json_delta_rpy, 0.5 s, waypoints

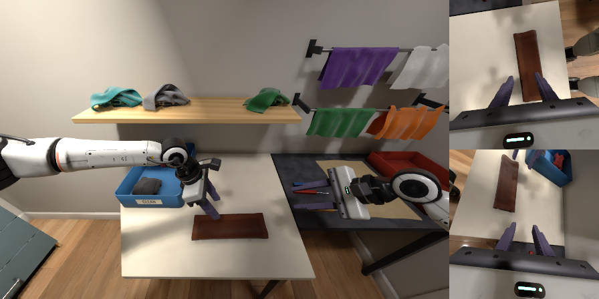R 453 -245 143, 39 54 -74, 90 -4 44, 45. L 445 29 105, 1 -36 -93, -100 -2 0, 58. Base. Head 0 38. Camera 156 0 577, 79 0 -61, 0 -100 0

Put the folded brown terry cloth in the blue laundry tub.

{"right": {"position": {"x": -39.8, "y": -27.2, "z": 25.2}, "rotation": {"roll": 17.9, "pitch": -27.3, "yaw": -3.5}}, "left": {"position": {"x": -18.0, "y": -106.5, "z": -26.3}, "rotation": {"roll": -10.3, "pitch": -0.3, "yaw": -0.2}}}
